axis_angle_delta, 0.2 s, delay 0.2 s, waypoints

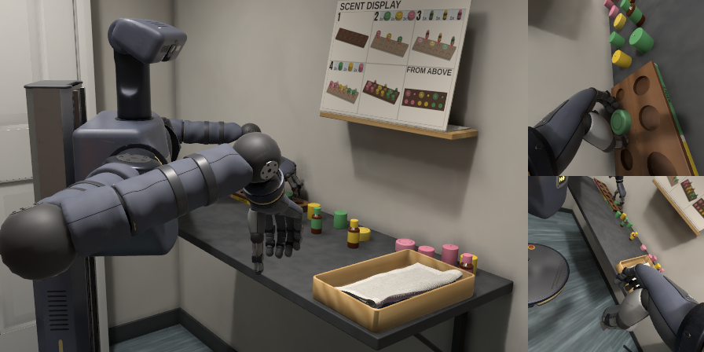R 304 -324 973, 0 0 -100, 39 92 0, 62, tips 15 9 125, 21 85 125, 4 85 126, -13 86 122, -27 88 109. L 445 561 840, 20 27 -94, -81 59 0, 56, tips 15 -12 125, 24 -86 125, 6 -82 125, -10 -39 63, -21 -39 57. Base. Camera 217 -1249 1342, 8 97 -24, 100 -8 1

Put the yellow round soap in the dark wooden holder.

right position: 0.0 0.0 0.0; rotation: 0.63 -0.05 0.78 0.1; gripper: 6.2; thumb: 0.0 0.1 0.0; index: 0.0 0.0 0.0; middle: 0.0 0.0 0.0; ring: 0.0 0.0 0.0; little: 0.0 0.0 0.0
left position: 0.0 0.0 0.4; rotation: 0.27 -0.07 0.96 0.5; gripper: 5.9; thumb: 0.0 0.1 0.0; index: 0.0 0.1 0.0; middle: 0.0 -0.1 0.0; ring: 0.0 0.0 0.2; little: 0.0 0.0 0.2
base: 0.0 0.0 0.0
